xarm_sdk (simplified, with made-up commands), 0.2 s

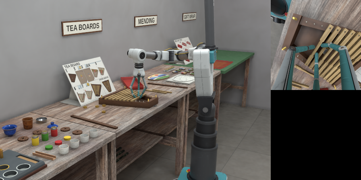R 484 -149 50, -1 -1 -100, 98 -19 0, 29, tips 0 -10 198, 21 16 199, -21 16 200. Base. Camera -212 1920 687, 32 -91 -26, -94 -33 1
arm.set_servo_cartesian([483.7, -149.3, 49.7, -179.8, 0.7, 78.9])
arm.set_gripper_position(141)
arm.move_thumb(0.0, -10.2, 198.4)
arm.move_index(21.5, 15.5, 199.5)
arm.move_middle(-20.9, 15.5, 199.9)
base.move(0.0, 0.0, 0.0)

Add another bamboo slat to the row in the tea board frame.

arm.set_servo_cartesian([484.4, -155.2, 66.7, -180.0, 0.5, 77.4])
arm.set_gripper_position(166)
arm.move_thumb(0.0, -10.3, 198.4)
arm.move_index(24.2, 19.4, 199.5)
arm.move_middle(-23.7, 18.4, 200.0)
base.move(0.1, 0.0, 0.0)
